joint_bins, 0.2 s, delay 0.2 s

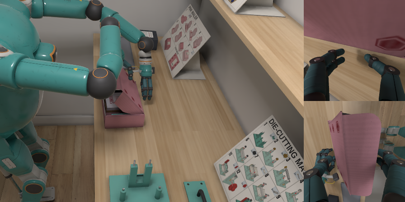R joints 94 44 -62 110 86 -98 -96, 425 -50 1006, 13 0 -99, -99 -3 -13, 108, tips 0 -63 145, 12 62 147, -12 61 147. L joints 90 35 -83 65 109 -58 -47, 578 12 868, 3 -42 -91, -3 91 -42, 47, tips 0 33 145, 12 -31 147, -12 -31 147. Torso joints 472. Base. Camera 292 -1074 1723, 22 75 -62, 97 -18 13

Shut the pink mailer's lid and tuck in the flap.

132 127 132 120 139 123 125 163 128 128 128 128 126 128 128 126 128 128 128 128 130 129 127 130 96 128 128 128 128 128 128 128 128 128 128 128 128 128
